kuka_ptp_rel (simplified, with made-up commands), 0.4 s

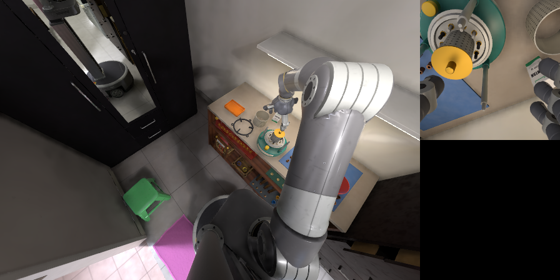R joints -32 39 -9 91 -26 52 -24, 652 209 224, 19 -18 -97, 72 69 1, 110, tips 0 -68 176, 30 65 178, 0 65 178, -30 66 178. Torso joints 763. Base. Camera -10 198 905, 37 30 -88, 64 -77 0

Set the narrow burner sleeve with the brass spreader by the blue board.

PTP_REL {A1 1.60, A2 -4.47, A3 -2.06, A4 8.15, A5 4.66, A6 -3.06, A7 0.94}
GRIP(110.6)
